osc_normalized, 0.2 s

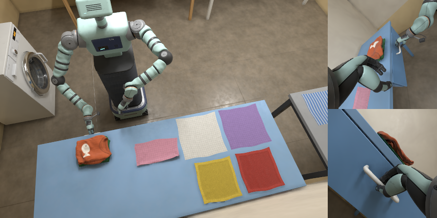R 586 -256 707, 61 0 -79, 79 0 61, 0, tips 13 33 103, 17 46 105, 4 45 105. L 538 25 921, 4 3 -100, -58 82 0, 29, tips 13 -19 104, 18 -61 105, 4 -61 105. Base. Camera 1148 167 2147, -42 9 -90, 21 98 0

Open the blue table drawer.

[-0.036, -0.005, -0.001, 0.000, 0.000, 0.000, 1.00, 0.000, 0.000, 0.000, 0.000, 0.000, 0.000, 0.000, 0.000, 0.000, 0.000, 0.000, 0.000, 0.000, 0.000, 0.000, 0.27, 0.000, 0.000, 0.000, 0.000, 0.000, 0.000, 0.000, 0.000, 0.000, 0.000, 0.000, 0.000]
